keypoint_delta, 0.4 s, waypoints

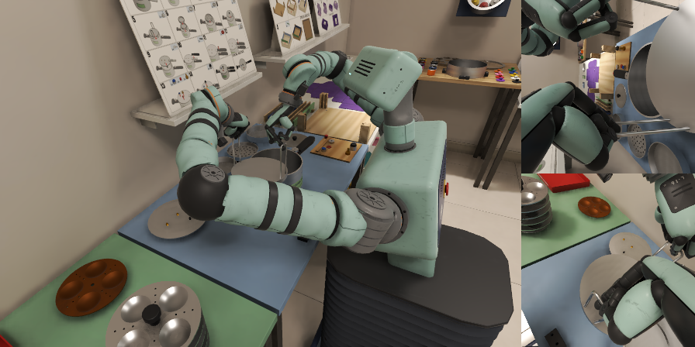R 39 405 722, 24 87 -43, -95 30 6, 0, tips 17 37 68, 15 38 104, 5 37 63. L -98 404 798, -27 84 47, -83 5 -56, 0, tips 18 -37 67, 14 -43 105, 5 -37 63. Base. Camera 685, -3 56 83, 100 5 0

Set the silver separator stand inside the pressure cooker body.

R500499495501501501501501501t501501501i500501500m500500500 L499499495501500502501500502t500500501i500502499m500500500 B508478499
